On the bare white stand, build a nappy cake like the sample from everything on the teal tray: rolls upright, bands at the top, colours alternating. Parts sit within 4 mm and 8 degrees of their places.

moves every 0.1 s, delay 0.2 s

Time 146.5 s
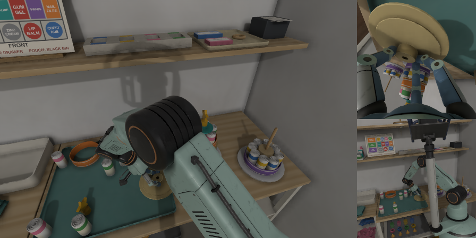C539 R482657358553584514475500597026t500448646i506502647m495502647e499545305

R560473507500501500500
R561472507
R560472507499501499500
R559473507
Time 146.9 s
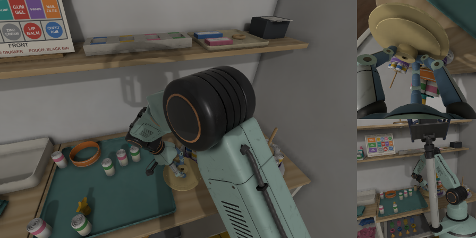C539 R509645360552584514476499597026t500448646i506502647m495501647e516531301

R559473507
R561472507
R561473507500501499500
R559473507
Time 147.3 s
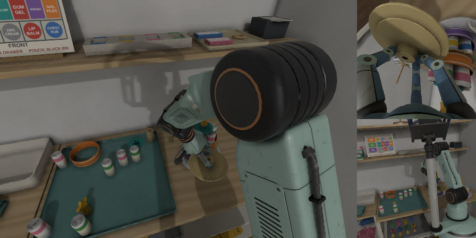C539 R535633363553584513476500597026t500448646i506502647m495501647e530523294

R559473507500501499500
R560472507
R560473509
R557476513
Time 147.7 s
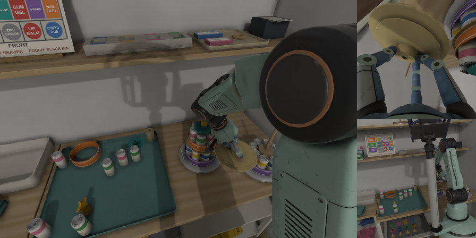C539 R561622365553584512477500597026t500448646i506502647m495501647e540519287

R555479519500501499500
R550484528
R546489536
R539496540
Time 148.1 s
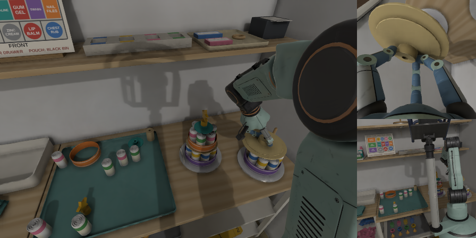C539 R585612371553584511478500598026t500448646i506502647m495501647e546519290

R532502541
R523505535
R516506526
R509506516
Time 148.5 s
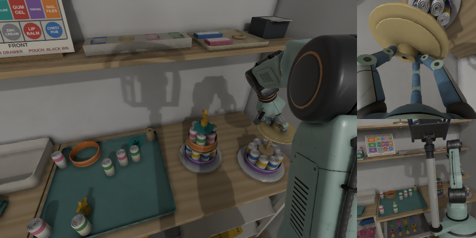C539 R601611387553584511479501598026t500448646i506502647m495501647e552527303

R503506507
R501503503500501500500
R500501501500501500500
hold
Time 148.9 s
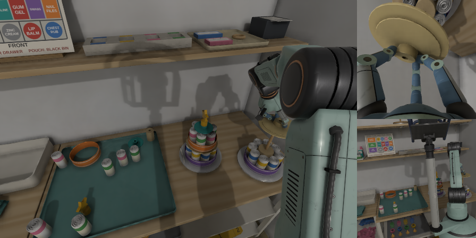C539 R605613393553584511479501598026t500448646i506502647m495501647e553530308

hold
hold
R499502500
R499504500
R499506500501499500500
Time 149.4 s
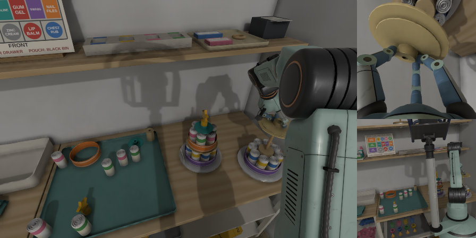C539 R605613393553584511479501598026t500448646i506502647m495501647e553530308

R499508499
R500508500
R500508500
R500506500
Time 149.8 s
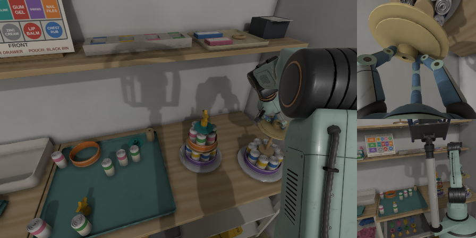C539 R605616393553584512478500598026t500448646i506502647m495501647e553530308

R499503500
hold
R500500500
hold
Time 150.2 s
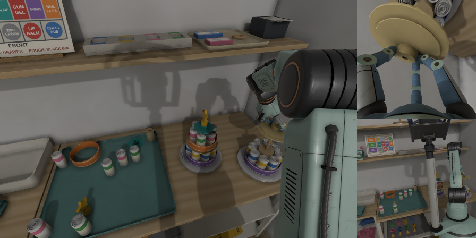C539 R604618393553584512478500598026t500448646i506502647m495501647e553531309

hold
R500504500
R500509500
R500517500
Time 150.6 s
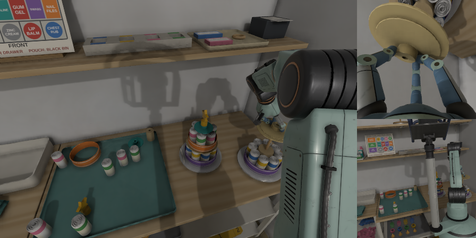C539 R605619393553584512478500598026t500448646i506502647m495501647e553531309

R500523500
R500527500
R500527500500501501500
R500528500
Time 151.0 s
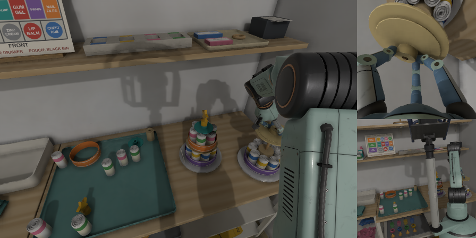C539 R605627393553584512479500598026t500448646i506502647m495501647e554533312

R500528500
R499528500
R499526501
R500525500
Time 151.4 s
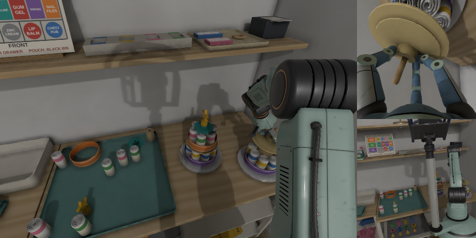C539 R605639393553584511479500598026t500448646i506502647m495501647e555538317

R500523500
R500516500
R500509500
hold
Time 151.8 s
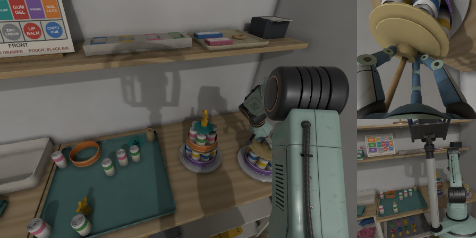C539 R605649393553584511479500598026t500448646i506502647m495501647e556542321

R500501500
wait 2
Rt500487499i504504500m496504500
Rt500484498
Rt500484498i503503500m496504500
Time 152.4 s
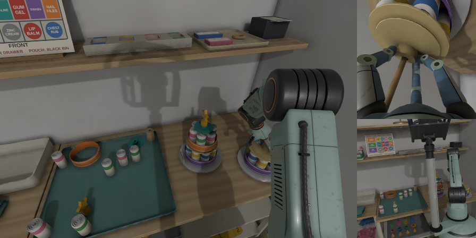C539 R605651394553584512479500598028t500446646i506502647m495502647e556543322

Rt500491499m498502500
Rt500498501
Rt500501502
Rt500503502
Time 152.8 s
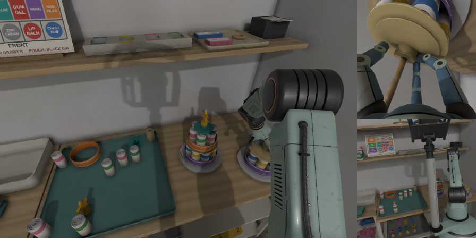C539 R605651394552584511479500598044t500430645i509505647m491505647e556543322

hold
hold
R497496499
R494490498
R490483497
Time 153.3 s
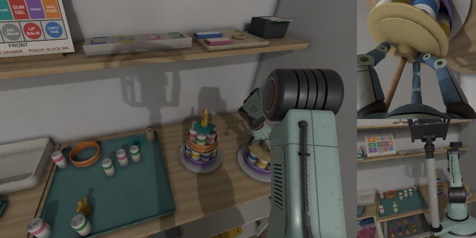C539 R605651393552584511479500598042t500433647i509505647m491505647e555542321

R487480497
R489482498
R493488499
R496494500
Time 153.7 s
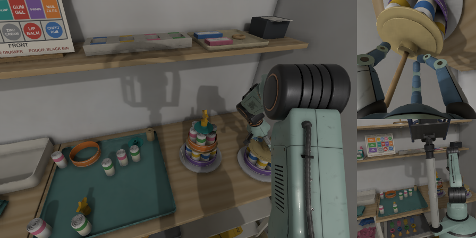C539 R600644392552584512479499598042t500433647i509505647m491505647e553538317

hold
hold
hold
hold
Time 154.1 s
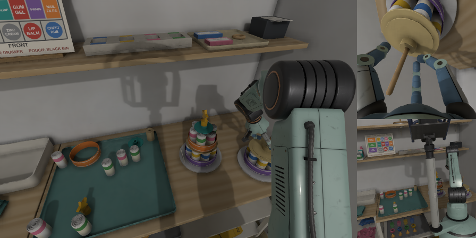C539 R599641392552584512479500598042t500433647i509505647m491505647e552537316

R498498498t500519500i518511500m482510500
R493496496500500501500
R484493493499500502500t500516499
R474492488499499504500t500511500
R462491483499499505500t500512500
R454490479498500506500t500512500
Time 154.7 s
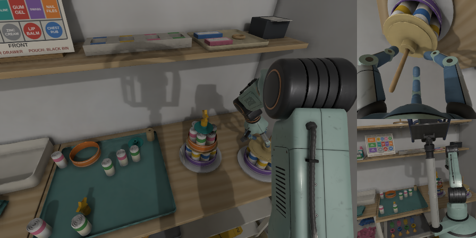C539 R594639390551585511479500598054t500453647i525515647m475514647e550534313

R448491476498500508500t500502499i499499499m501500499
R443493474498499508500t500504498i493496497m507496497
R440494475497499509500t500505500i501500500m499500500
R440495478497500509500t500506500i496498499m504497499
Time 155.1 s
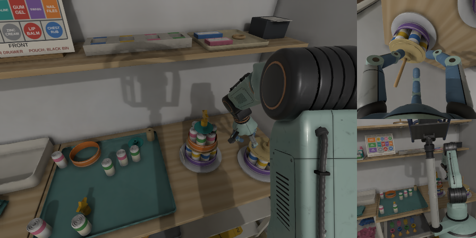C539 R573635380542590510478499598048t500463646i526515646m474515646e543527303

R439498482497500509500t500510498i489494496m511494496
R438500486497499509500t500501500i503502501m497502501
R437502489497499510500
R436504493497499510500
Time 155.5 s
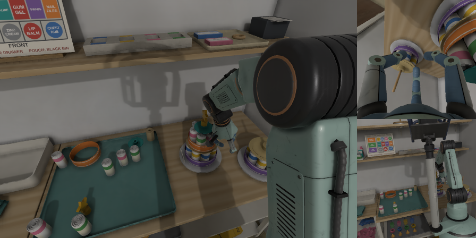C539 R546634372531595507477500597031t500472645i518511644m482510644e537524297

R438507499497499509500
R438509506498499509500
R440510514498500508500
R443511520498500507500
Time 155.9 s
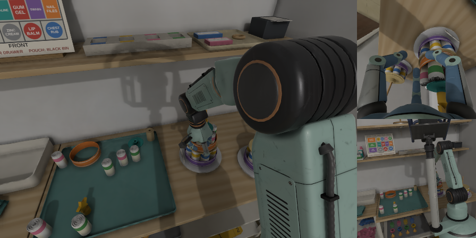C539 R519636370519598504476500597045t500469646i527515647m473515647e529527300

R445513528499499506500
R445515534499499505500
R447516536499500505500
R448516536499500505500
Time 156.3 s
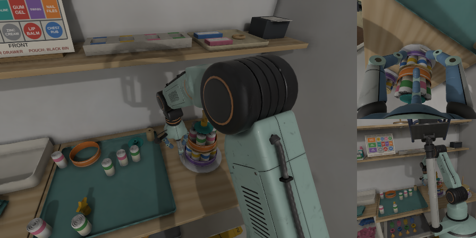C539 R494641379510599502475501597046t500469646i527516647m473515647e519539312

R449515536500500505500
R452515534500500504500
R458513529500499504500
R466511524500499503500
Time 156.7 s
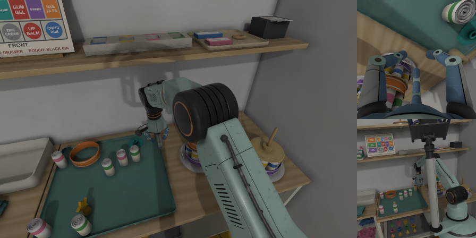C539 R472647395504600500475501597046t500469646i527516647m473515647e508560324

R477507517500500502500
R486505510
hold
R498501501501500501500
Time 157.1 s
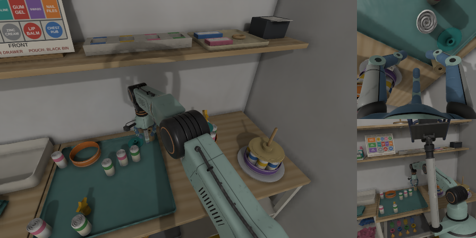C539 R459651403501600499475501597046t500469646i527516647m473515647e502579330

R500500501
hold
hold
B500502500
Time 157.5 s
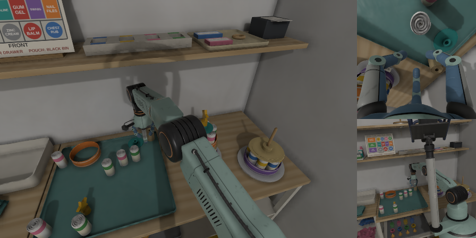C539 R458651404500600500475500597046t500469646i527516647m473515647e502579330

B501506500
B501510500
B501514500
B502517500
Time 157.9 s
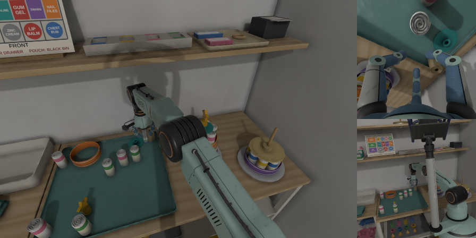C539 R458651404500600500475500597046t500469646i527516647m473515647e501579330

B503521500
B503524500
B503527500
B503530499
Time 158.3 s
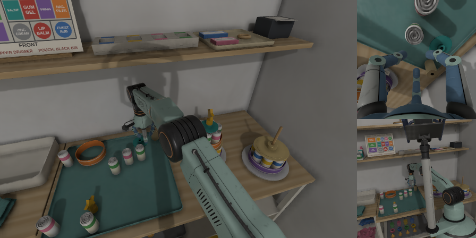C539 R458651404500600500475500597046t500469646i527516647m473515647e500579329

B503532499
B504534500
B504536500
B504537500
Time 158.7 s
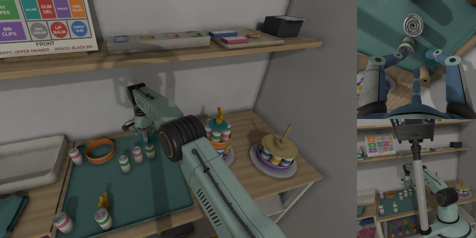C539 R458651404500600500475500597046t500469646i527516647m473515647e500579330

B504538500
B505538500
R500500500 B505538499
B504538499
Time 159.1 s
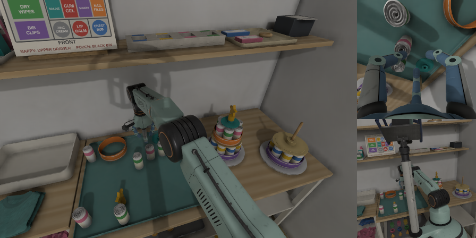C539 R458651404500600500475500597046t500469646i527516647m473515647e500579330

B504537500
B504536500
B504534500
B504532500
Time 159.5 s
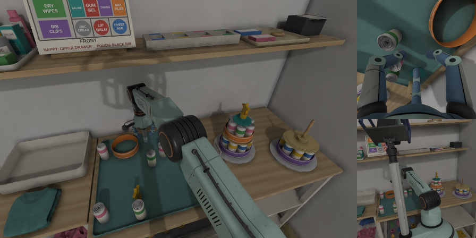C539 R458651404500600500475500597046t500469646i527516647m473515647e500579330

B503529500
B503527499
B503524499
B502521500
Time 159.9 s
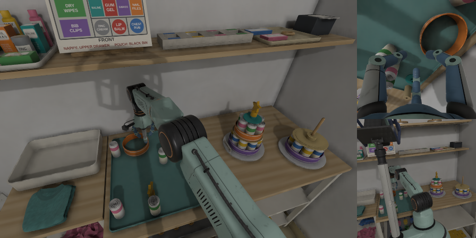C539 R458651404500600500475500597046t500469646i527516647m473515647e500579330

B502518500
B501513500
B501509500
B501505500
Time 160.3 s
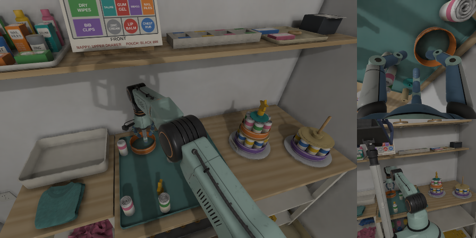C539 R458651404500600500475500597046t500469646i527516647m473515647e501579330

hold
hold
hold
hold
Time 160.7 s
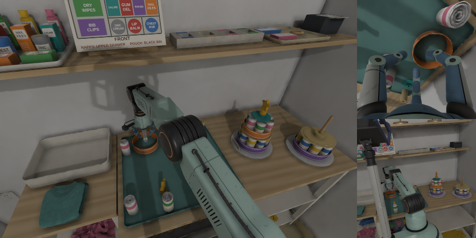C539 R458651404500600500475500597046t500469646i527516647m473515647e502579330

hold
R499503499t500504500i496497500m504498500
R499508499
R499514498t500504500i495497500m505498500
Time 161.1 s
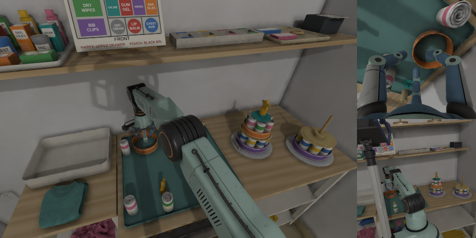C539 R458652404500600500475500597044t500470646i526515647m474515647e502579330

R499519497t500504500m504498500
R499522498t500503499i495497498m505497498
R499523499t500502501i499500500m501499500
R500523500t500504499i493496498m506496498
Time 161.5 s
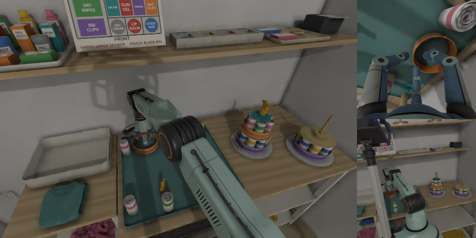C539 R458659403500600500475500597033t500475646i521512646m479512646e501580330

R500523500t500499501i501501501m499501501
R500523500t500499501
R500520500t500499501m497502501
R500515500
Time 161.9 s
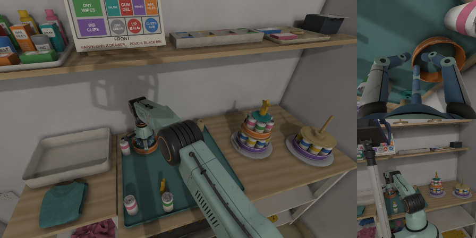C539 R458669403500600500475500597030t500476647i519511646m481511646e500585331

R500509500
R500505500
hold
hold
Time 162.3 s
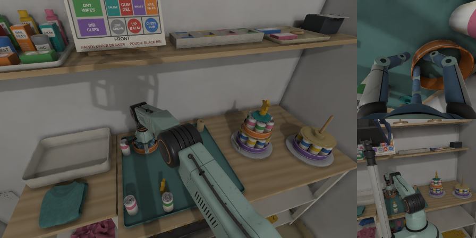C539 R458674403500600500475500597032t500476647i521512647m479512647e500587331

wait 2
Rt500506500i496497500m504497500
hold
Rt500506500i495497500m504497500
Rt500506500i495498500m504498500
Rt500506500i495498500m504498500
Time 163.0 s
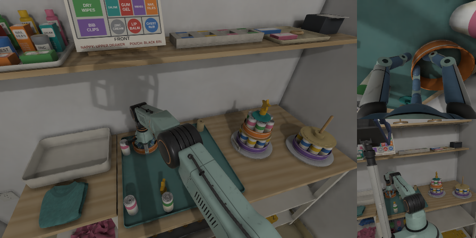C539 R458674403500600500475500597023t500481647i518510647m482510647e500587331

Rt500506500i495497500m505498500
Rt500506500i495497500m505497500
Rt500506500i495497500m505497500
Rt500501500i495497500m505497500
